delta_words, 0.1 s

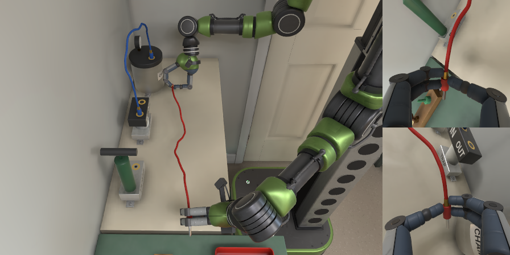R -80 736 849, -57 64 -51, -81 -55 21, 7, tips 0 -12 126, 12 11 130, -12 13 130. L -13 715 325, -81 54 22, 58 70 42, 6, tips 0 10 125, 12 -12 130, -12 -14 130. Base. Camera 1662, 0 75 66, 100 0 0

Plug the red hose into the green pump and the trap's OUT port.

R up 16 near 6 tipnear 9 cw 5 tipleft 6 close 7t500514492i500488493m500486493 L left 8 up 9 away 9 tipaway 9 ccw 5 tipleft 8 close 6t500487492i500513492m500514492 B500500500
